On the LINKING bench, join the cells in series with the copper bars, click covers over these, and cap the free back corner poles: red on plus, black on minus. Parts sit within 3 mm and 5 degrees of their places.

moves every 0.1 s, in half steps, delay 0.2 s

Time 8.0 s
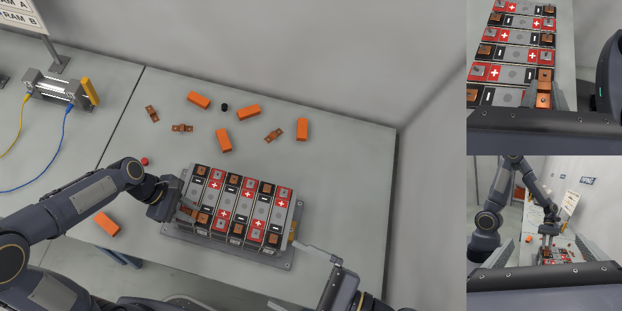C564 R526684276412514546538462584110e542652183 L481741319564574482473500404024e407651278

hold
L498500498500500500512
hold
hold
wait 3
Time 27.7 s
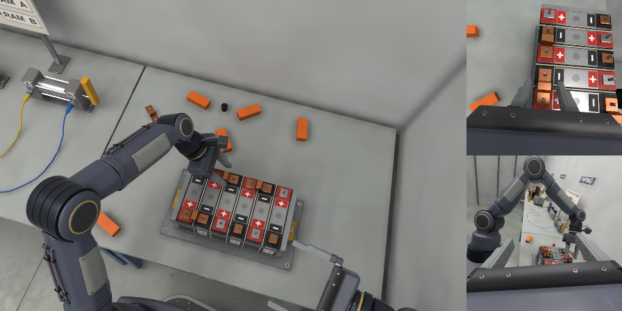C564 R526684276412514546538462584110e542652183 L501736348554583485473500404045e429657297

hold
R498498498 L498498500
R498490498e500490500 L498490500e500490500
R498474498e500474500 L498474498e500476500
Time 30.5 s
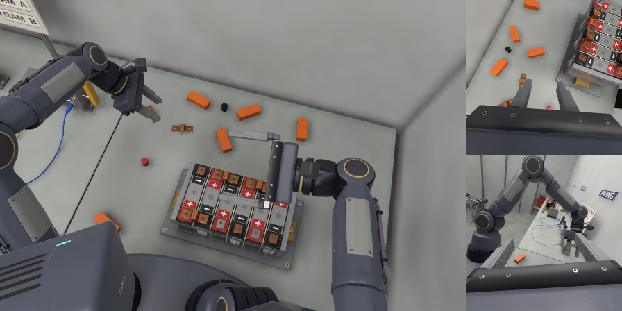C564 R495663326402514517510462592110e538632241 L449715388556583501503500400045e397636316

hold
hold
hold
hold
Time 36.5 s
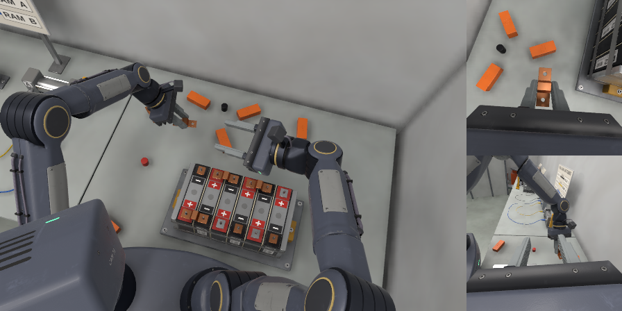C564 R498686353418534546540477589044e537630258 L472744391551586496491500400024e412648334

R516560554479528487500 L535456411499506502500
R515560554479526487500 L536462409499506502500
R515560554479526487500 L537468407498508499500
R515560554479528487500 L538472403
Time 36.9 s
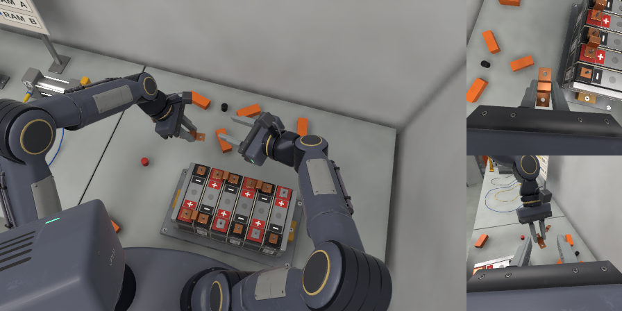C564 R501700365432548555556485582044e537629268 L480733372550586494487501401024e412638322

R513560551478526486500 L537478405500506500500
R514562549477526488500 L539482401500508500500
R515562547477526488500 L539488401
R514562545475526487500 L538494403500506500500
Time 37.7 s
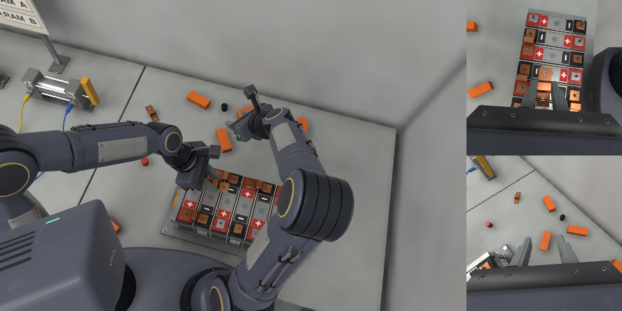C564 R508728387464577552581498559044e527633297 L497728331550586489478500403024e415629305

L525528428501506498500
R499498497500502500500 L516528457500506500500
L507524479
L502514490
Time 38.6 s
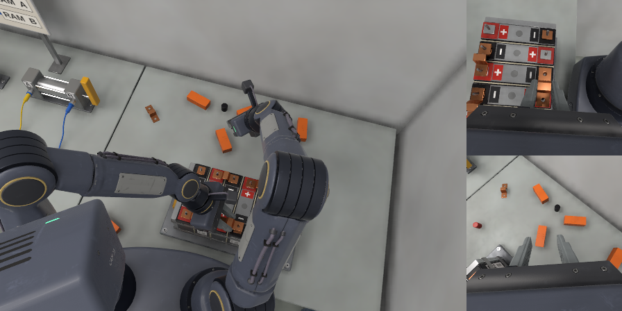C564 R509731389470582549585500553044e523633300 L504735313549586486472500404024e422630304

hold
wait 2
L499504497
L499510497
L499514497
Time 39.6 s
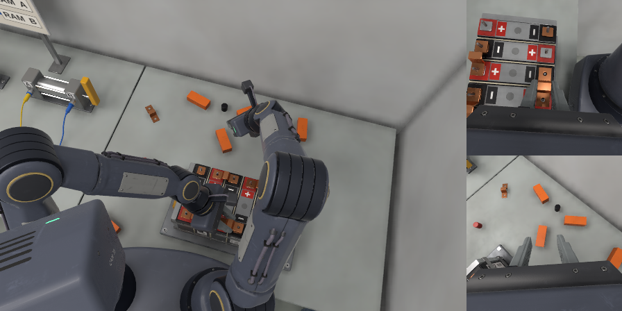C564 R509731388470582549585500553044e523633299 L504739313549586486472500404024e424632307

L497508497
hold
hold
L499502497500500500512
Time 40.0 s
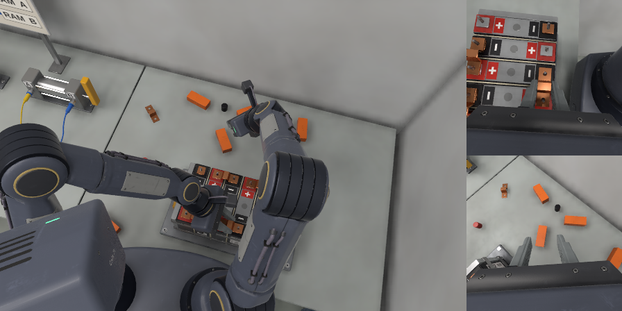C564 R509731388470582549585500553044e523633299 L504741313549586486473500404024e425632308

hold
hold
hold
hold
R496498498 L498498499
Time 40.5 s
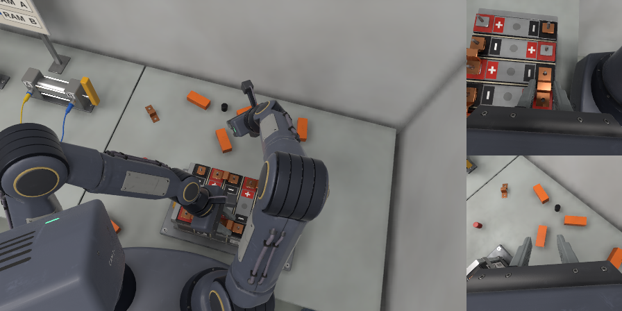C564 R509731388470582549585500553044e523633300 L504742313549586486473500404036e425632308

R488502502 L498484499500500500512
R472510510 L499458497
R453518519498500499500 L484442498500502500504
R435526527 L455442503502506501500
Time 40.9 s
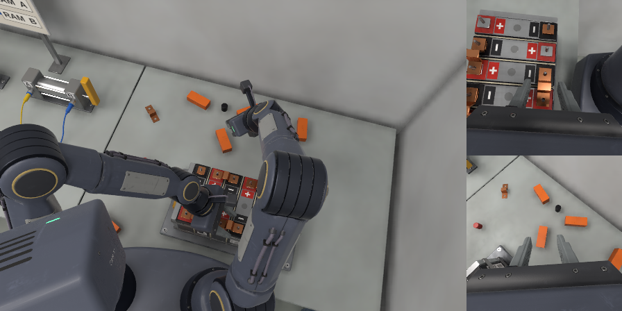C564 R506732390470582549585500553044e522633301 L504738313549586485472499404048e423631306

R424530531 L428456507502510501500
R422530532500502500500 L406472508499510502500
R423530533 L394486510499510502500
R426530532 L392498509501512503500
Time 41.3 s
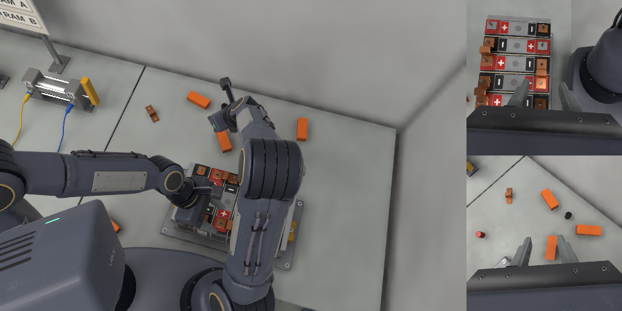C564 R491739397470582548585500553044e513637310 L490728314548586483467500406052e407627299

R426532532500500500500 L390506509501512503500
R425532534 L390512509501512503500
R426532532500502500500 L395518508501512503500
R427532530 L394524510501512503500
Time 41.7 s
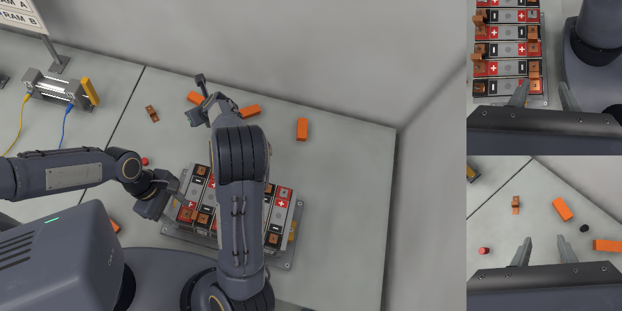C564 R475746404471583548585500552044e501644319 L467729317546587480459500409052e392628293

R429532531 L395528508501512503500
R428534533500500500500 L395534508500512504500
R430534532 L401540509500512504500
R429534531501502498500 L405546510503512503500
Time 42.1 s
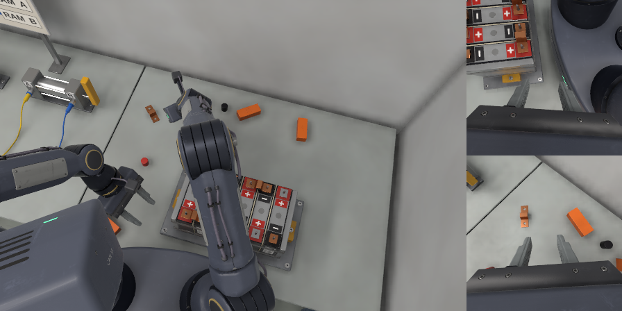C564 R459754412471583547586500552044e487653325 L444735319543587477452500412052e385629289

R429538531 L406554508503512503500
R431538530500500500500 L413562507500510504500
R442540526 L422576506500512504500
R460532518500502500500 L439586505503512503500
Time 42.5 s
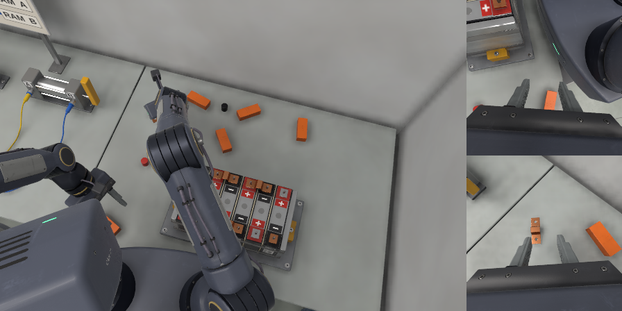C564 R444762419472584547586500551044e472667329 L424746321540588474445500417052e385630295

R476522510 L458584502503510503500
L477568499501510503500
L492542499501508503500
L499518497
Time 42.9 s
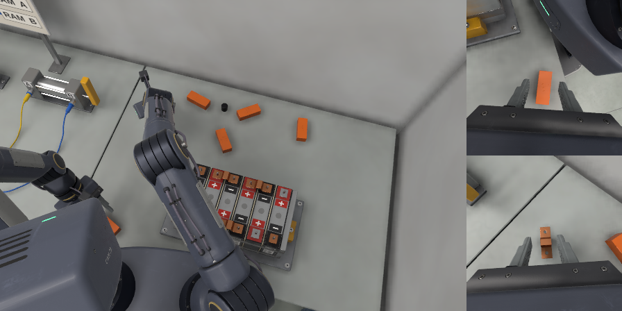C564 R437768422473584547586500550044e467674330 L414763322537589471438500422052e385637314

hold
L501498498
hold
hold
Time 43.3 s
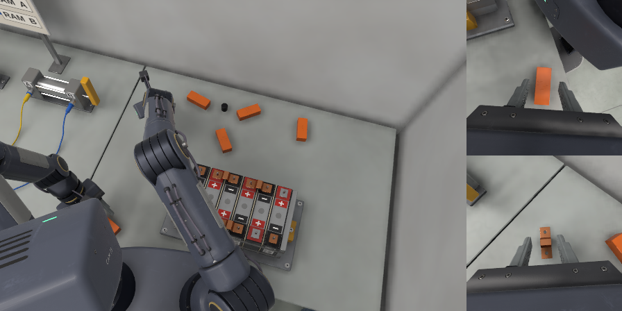C564 R437767422473584547586500550044e467674330 L414766322535589471437500422052e385639317

hold
R505498498 L505498498
hold
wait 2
R500514500 L501500498
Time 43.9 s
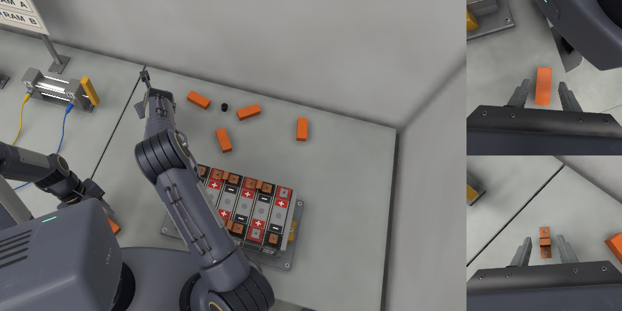C564 R438767422473584547586500550044e468674330 L414766322535589471437500422052e385638317

R499530502
R499536502
R500532500
R501524498
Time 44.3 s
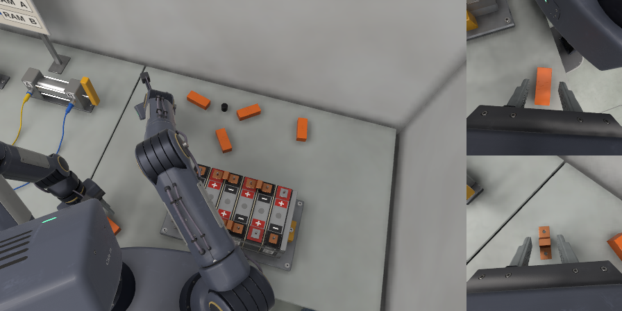C564 R438772422473584547586500550044e467678332 L414766322535589471437500422052e385639317

R502516496
R501506498
hold
hold
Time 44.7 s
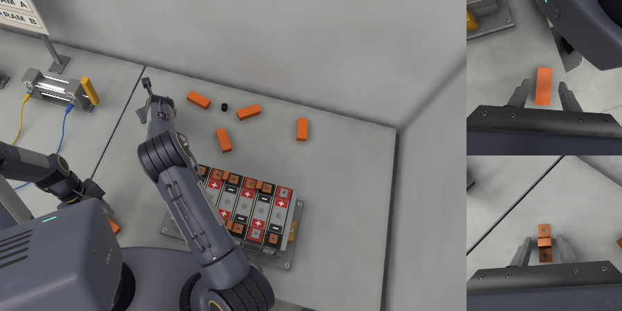C564 R437777422473584547586500550044e467680333 L414766322535589471437500422052e385639317

R503498497500500500460
R503498497500500500460
R501498498500500500460
R501498498
hold
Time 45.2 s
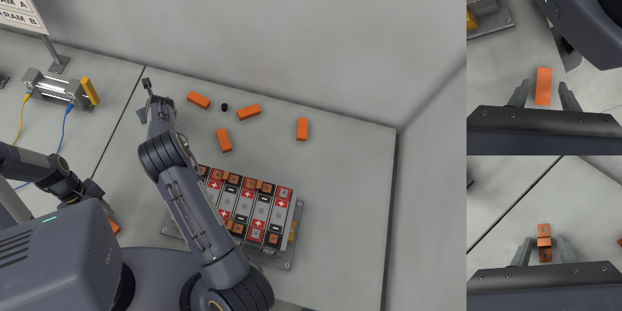C564 R438777422473584547586500550044e467680333 L414766322535589471437500422052e385639317

R503498499500500500465
hold
hold
R502498496
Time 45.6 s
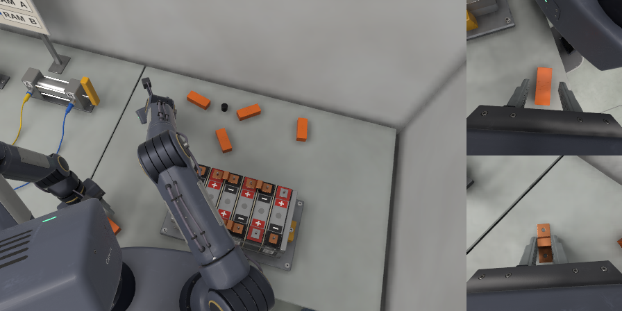C564 R438777423473584547586500550023e467680333 L414766322535589471437500422052e385639317

hold
hold
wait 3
R502476496
R505450493502496501500
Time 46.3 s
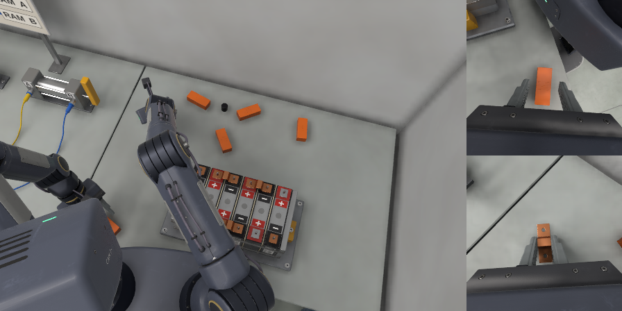C564 R438777422473584547586500550023e467680333 L414766322535589471437500422052e385639317

R511426485502492501500
R520416474500490500500
R530410460498488499500
R539414449498486499500
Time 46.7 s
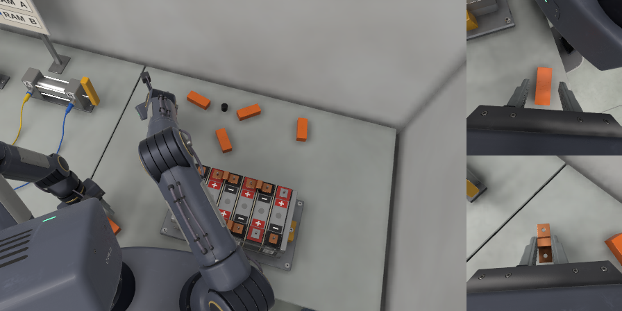C564 R440763420470583546584499554023e471668330 L414766322535589471437500422052e385639317

R545424439500484500500
R553432431500484500500
R557442426497486501500
R561448421497486501500
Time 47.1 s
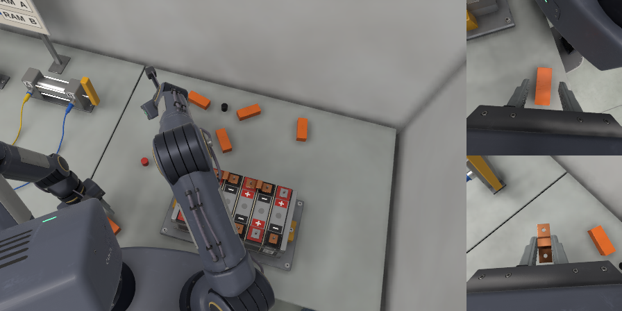C564 R449747407466584543577499563023e483650321 L414766322535589471437500422052e385639317

R562456418500486500500
R565460417500486500500
R564468418498486499500
R568470415498484499500
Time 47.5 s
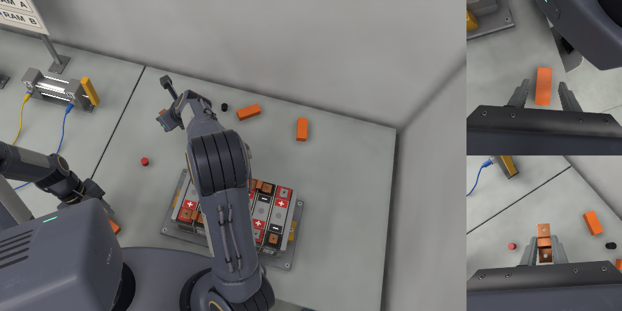C564 R461737390461583539571500571023e499637309 L414766322535589471437500422052e385639317

R567474413498484499500
R567478411498486499500
R567482413500486500500
R568486414500486500500
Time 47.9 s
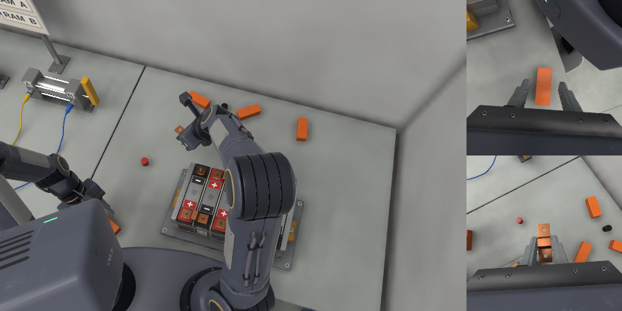C564 R475731372457584534562500578023e515630295 L414766322535589471437500422052e385639317

R570488410498486499500
R567490411498486499500
R569492412498486499500
R568496414498486499500
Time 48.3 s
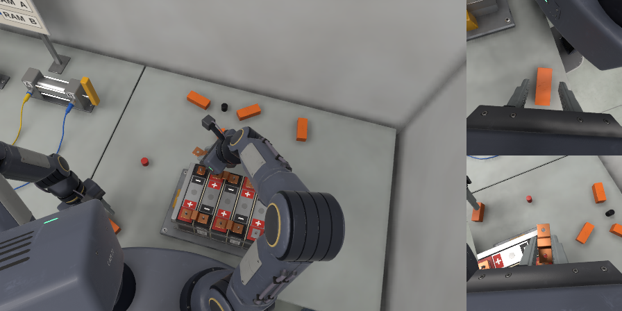C564 R490728354454583530554500584023e529628278 L414766322535589471437500422052e385639317

R569498412498486499500
R567500411499486497500
R567504413499484497500
R568508414498484499500
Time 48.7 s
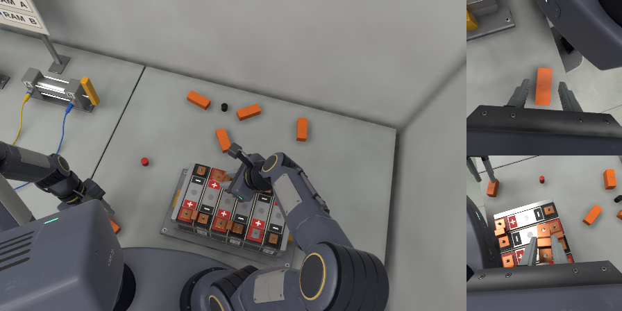C564 R504728335451584525545500589023e539630259 L414766322535589471437500422052e385639317

R569510412498486499500
R567514413498486499500
R558520422498486499500e504516450
R549524434498486499500
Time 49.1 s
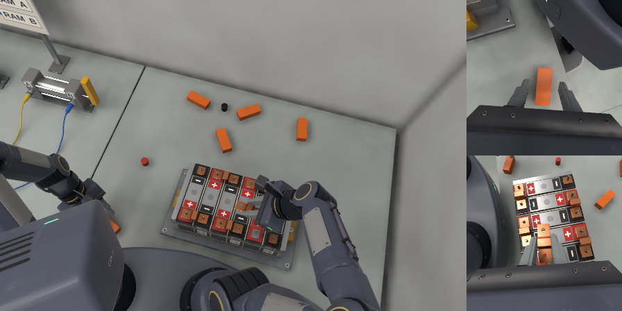C564 R518730317449584519535500594023e542634242 L414766322535589471437500422052e385639317

R534524454499488497500
R520522474499492497500
R509514489
hold
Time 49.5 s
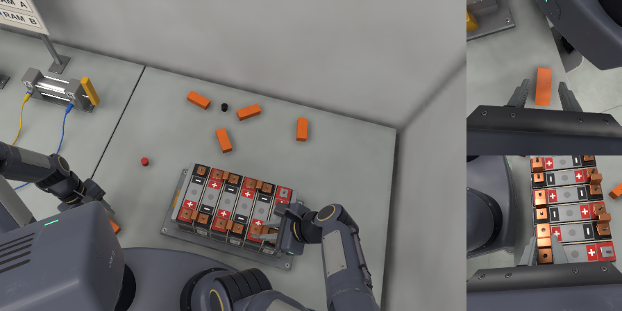C564 R526735307448584515527500596023e542636239 L414766322535589471437500422052e385639317

R501500498500500500500
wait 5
R498500499
hold
hold
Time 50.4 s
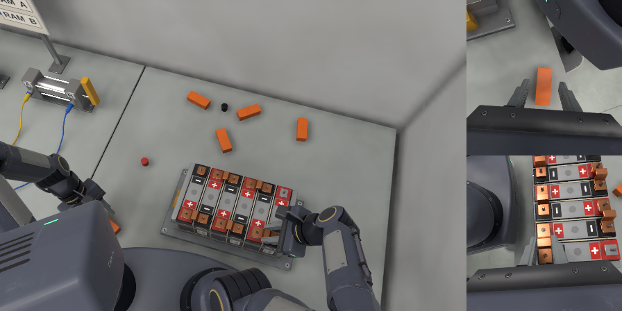C564 R526736306448584514526500596023e542635241 L414766322535589471437500422052e385639317

hold
R498502499 L501518498
R497508501 L502538496
R497514501 L501544498
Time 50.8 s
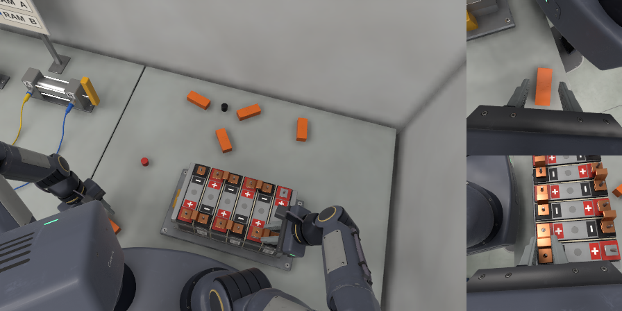C564 R526736306448584515526500596023e542635241 L414767322535589471437500422052e385640319

R498516499 L500538500
R501516498 L500528500
R501514498 L499518497500500500460
R499512497 L499510497500500500460
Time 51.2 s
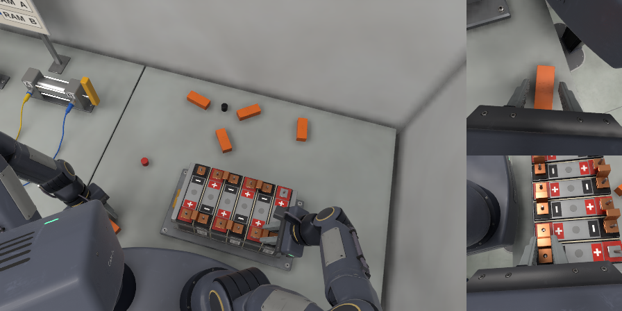C564 R526739307448584514526500596023e541633247 L415775322535589471437500422052e384646328

R499508497 L498504499502498501460
hold
L501498498500500500461
hold
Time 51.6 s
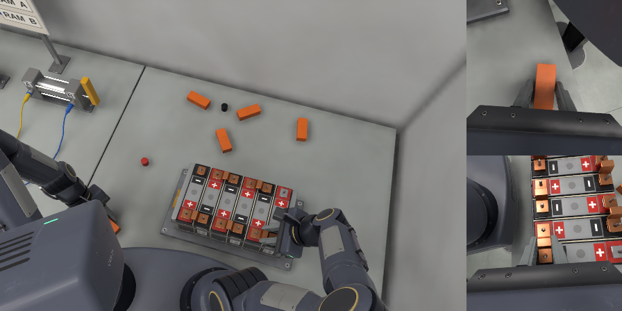C564 R526741307448584515526500596023e541632250 L414777322535589472438500422032e384648329

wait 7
L499500497
hold
hold
R501502498500500500512
hold
hold
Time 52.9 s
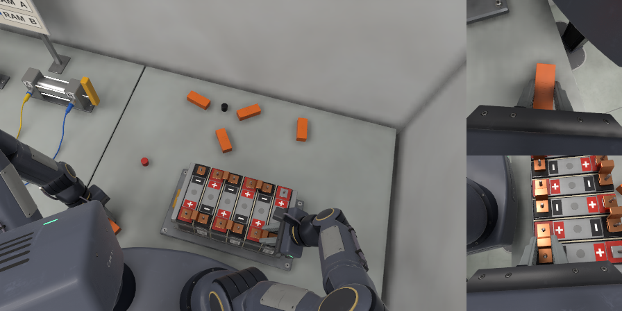C564 R526741307448584514526500596023e541632250 L414777322535589472437500422031e384648329

hold
hold
hold
R498494499500500500512 L499496497
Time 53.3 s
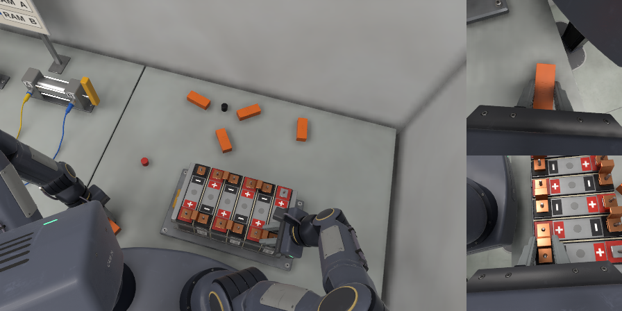C564 R526741307448584514526500596035e541632251 L414777322535589472437500422031e384648329

R496472498 L501478498
R501448498500502500497 L503454499500498500500
R522440500501508498500 L510430496500494500500
R542442509501512498500 L521414496500492500500
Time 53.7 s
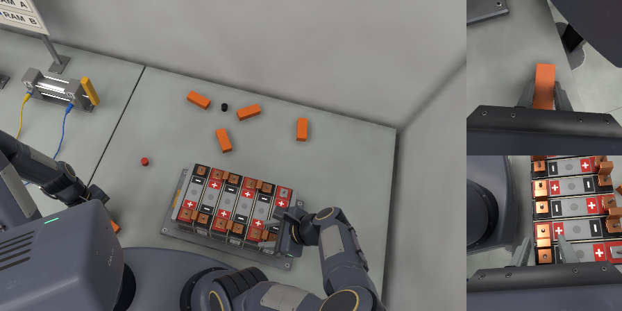C564 R525738307448584514527500596047e542635241 L415774322535589472437500422031e385643324

R560452516499514497500 L535410495500492500500
R571458521498518499500e498498504 L545410495500490500500
R581462523498520499500e502494516 L559414494498490499500
R582468521499518497500 L569422490499490497500
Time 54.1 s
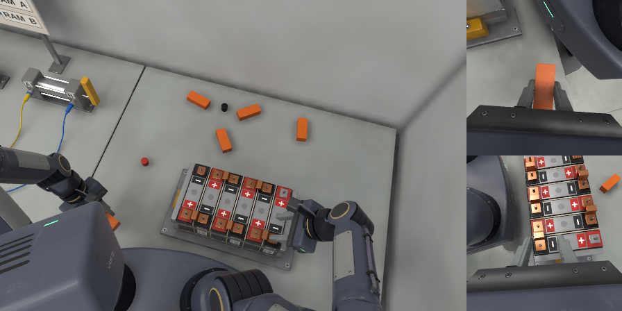C564 R536726310451585519535500593045e541637236 L420756322536590474442500418031e387631302

R583476524500518496500 L579432492501490498500
R583482524499518497500 L586438490501490498500
R568496519499516497500 L593448489498490499500
R545508512499514497500 L595458490498490499500
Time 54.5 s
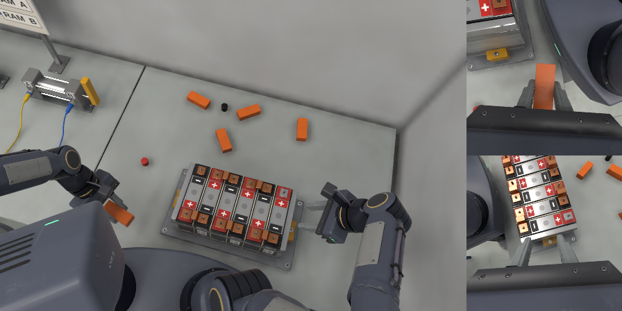C564 R554720315455586525548500588045e540633245 L436740320538590477449500414031e385628289

R522508505499510497500 L598466489501490498500
L602470488501490498500
L605476487499490497500
R498500499 L604484489499490497500
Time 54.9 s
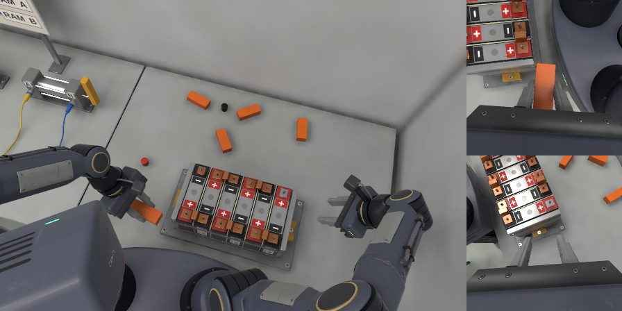C564 R562720317458587528556500583045e539631251 L456731318539590480455500411031e390628290

L602490488501490498500
L604496489501490498500
L604504489501490498500
L602512488501490498500
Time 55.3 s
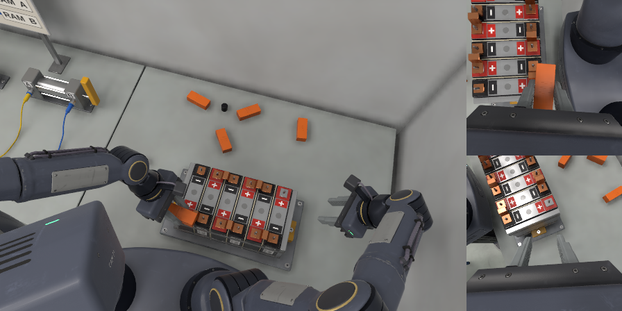C564 R562721317459587528556500583045e539631251 L479728315541590483462500408031e403627296

L589520489501490498500
L574526494501490498500
L547528496501492498500
L522524498501494498500
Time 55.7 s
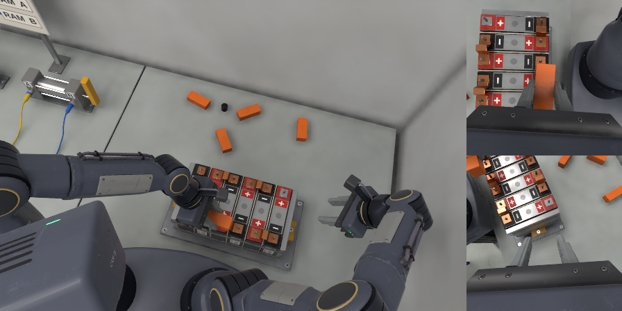C564 R562721317459587528556500583045e539631251 L499731313542590486468500405031e420629300

L506514500
L500506500500498500500
hold
hold
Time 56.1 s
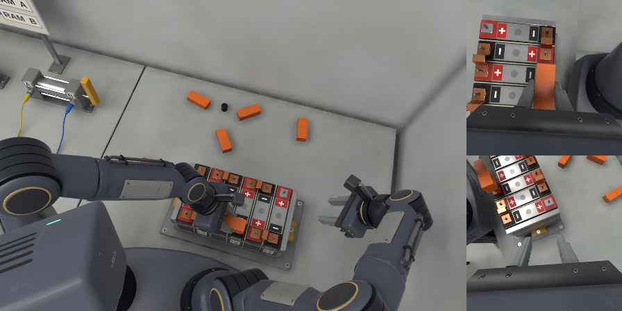C564 R562721317459587528556500583045e539631251 L505735313543589487472500404031e425630301

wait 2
R496498498
L496498500
R496498498
hold
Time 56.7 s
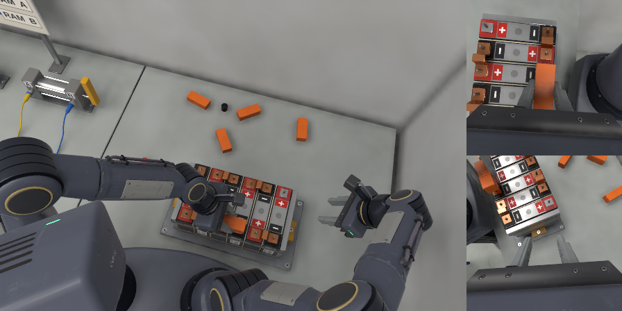C564 R562721317459587528556500583045e539631251 L504735313543589488472500404031e425630301

R496498498
hold
L499504497
L499512497
L499522497
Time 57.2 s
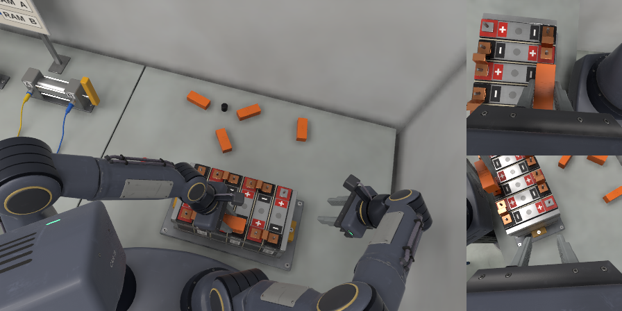C564 R562721317459587528556500583045e540631251 L504736313543589488472500404031e425630301

L496526498
L496528498
L498528499
L501524498
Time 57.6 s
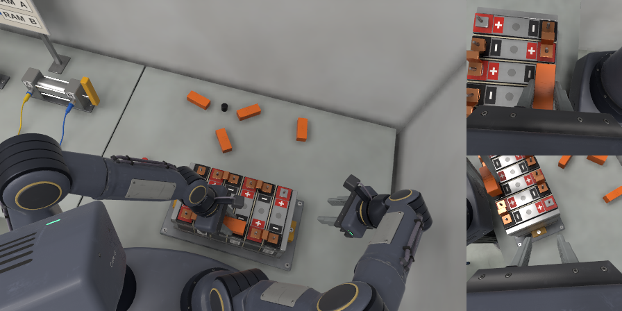C564 R562721317459587528556500583045e540631251 L504741313543589488472500404031e428631304

L501520498
L501520498500500500500
hold
hold
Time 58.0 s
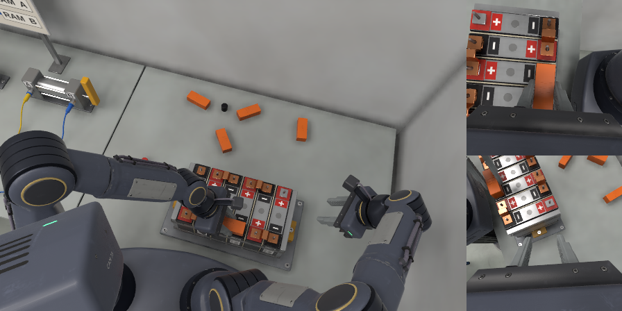C564 R562720317459587528556500583045e539631251 L504742313544589488472500404031e428632306

L499512497
L499506497
L496500498500500500500
L496498498
hold
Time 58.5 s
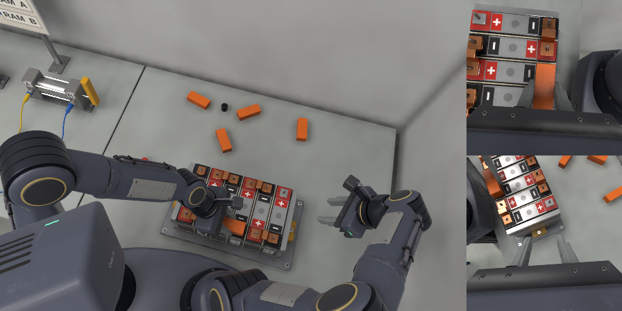C564 R562721317459587528556500583045e540632251 L504742313544589488472500404031e428632305

L498496499
hold
hold
L498496499500500500512
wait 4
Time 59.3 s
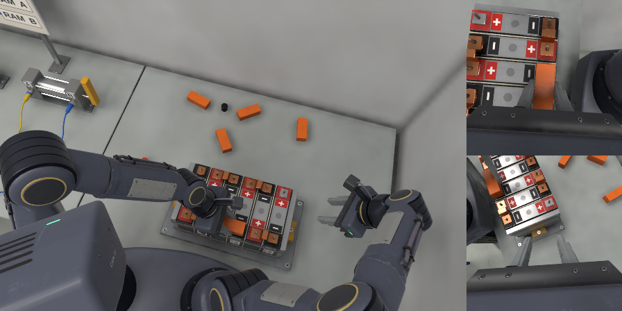C564 R562720317459587528556500583045e540631251 L504742313544589488472500404031e428632305

L497500497
R490498509500500500507 L497488497500500500507
R476496527 L497464497
R460500548502498501500 L484448508500498500495
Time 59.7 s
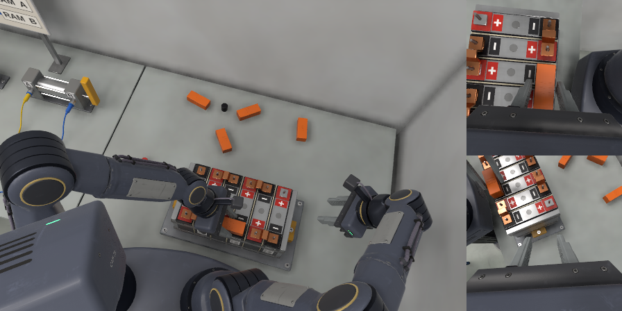C564 R562721317459587528556500583045e539631251 L504742313544589488473500404049e427631305

R446508568 L461444527501492498500
R438518582 L438450544501488498500
R437522584 L422458552499486497500
R438524582502500501500 L415464558499486497500
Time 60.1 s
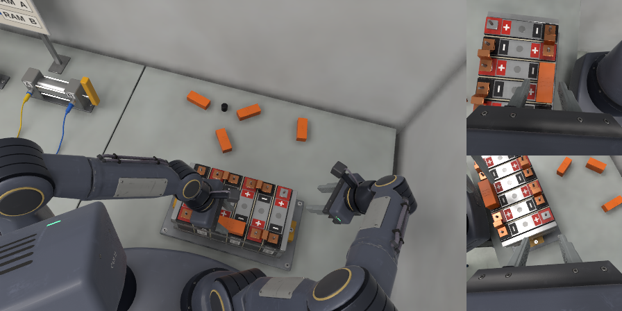C564 R553722330458586528555500584052e537629263 L499731317545589490476501403045e415628299

R437526584 L412468561499486497500
R437528584502500501500e462504597 L410472560500486500500
R438526582 L413476559500484500500
R438528582504498502500 L412480561501484498500
